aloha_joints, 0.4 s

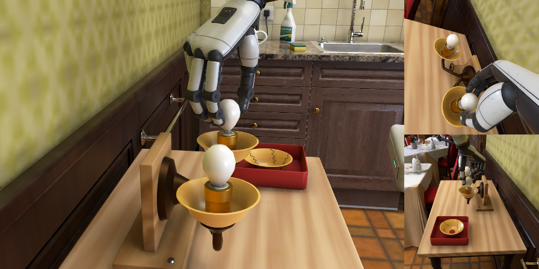R joints -36 13 96 4 49 -47, 522 407 207, -3 -10 -99, 50 86 -10, 48, tips 21 32 177, 34 101 178, 8 101 178, -14 57 93, -30 55 84. Torso joints 456. Camera 332 1119 413, 30 -90 -33, -95 -32 1
[-0.628, 0.234, 1.678, 0.068, 0.858, -0.821, 0.35, 0.021, 0.032, 0.177, 0.034, 0.101, 0.178, 0.008, 0.101, 0.178, -0.014, 0.057, 0.093, -0.030, 0.055, 0.084, 0.456]

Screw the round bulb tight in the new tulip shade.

[-0.608, 0.439, 1.368, 0.007, 1.364, -1.598, 0.35, 0.021, 0.032, 0.177, 0.034, 0.101, 0.178, 0.008, 0.101, 0.178, -0.014, 0.058, 0.093, -0.030, 0.055, 0.083, 0.456]
